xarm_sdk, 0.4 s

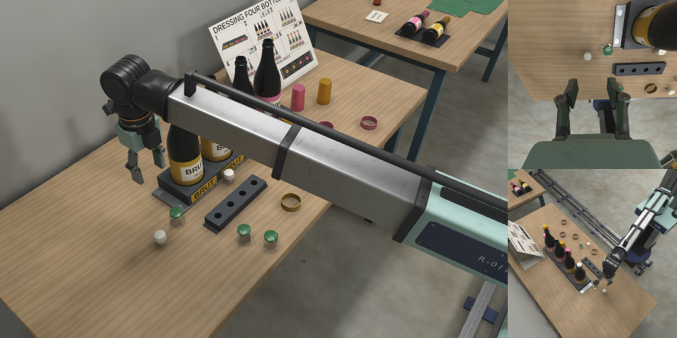R 865 191 243, 0 0 -100, 0 -100 0, 50. Camera 263 581 911, 44 -56 -70, -78 -62 0
arm.set_servo_cartesian([865.1, 191.5, 243.1, 179.9, -0.1, -0.1])
arm.set_gripper_position(443)

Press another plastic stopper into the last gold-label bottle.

arm.set_servo_cartesian([857.4, 209.1, 132.5, 180.0, -0.1, -0.1])
